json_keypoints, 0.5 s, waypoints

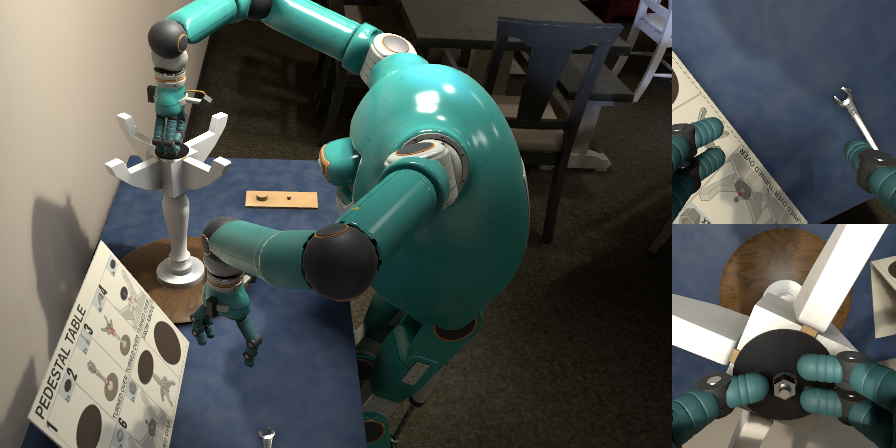R 496 -90 352, 2 -1 -100, 19 98 -1, 18, tips 0 -18 130, 12 16 130, -12 17 131. L 362 302 173, 1 0 -100, -80 60 0, 82, tips 0 50 145, 12 -49 147, -12 -49 147. Base. Camera 278 1201 1059, -8 -82 -56, -100 5 7
{"right": {"points": [494.4, -88.9, 471.5, 492.8, -108.7, 351.7, 500.0, -71.9, 351.4], "thumb": [0.0, -18.0, 129.8], "index": [11.5, 16.0, 130.2], "middle": [-11.5, 17.3, 130.6]}, "left": {"points": [361.3, 301.7, 292.7, 321.1, 332.4, 172.5, 402.9, 271.6, 172.8], "thumb": [0.0, 50.2, 145.2], "index": [11.5, -48.8, 146.6], "middle": [-11.5, -48.9, 146.8]}, "base": [0.0, 0.0, 0.000]}

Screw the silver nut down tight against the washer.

{"right": {"points": [497.4, -93.6, 471.6, 514.2, -105.4, 351.9, 483.2, -84.0, 351.4], "thumb": [0.0, -18.5, 129.3], "index": [11.5, 15.9, 129.8], "middle": [-11.5, 17.5, 131.1]}, "left": {"points": [361.3, 301.7, 293.0, 321.1, 332.4, 172.8, 403.0, 271.6, 173.1], "thumb": [0.0, 49.9, 145.2], "index": [11.5, -49.3, 146.6], "middle": [-11.5, -49.0, 146.8]}, "base": [0.2, -0.1, 0.000]}
